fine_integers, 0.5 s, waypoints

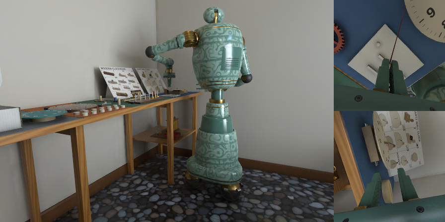R 394 -69 875, 68 74 -6, 5 4 100, 30. L 397 241 894, -1 0 -100, -37 -93 0, 4. Base. Camera -1364 1101 983, 89 -42 -17, -43 -90 -2
39417,-6914,87485,7279,18449,17477,3042,39651,24094,89354,-30844,5929,161,365,0,0,0

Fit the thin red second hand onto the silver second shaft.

39418,-6929,87477,7278,18452,17484,3042,45943,16026,89277,-31264,-3176,8,0,1,3,1
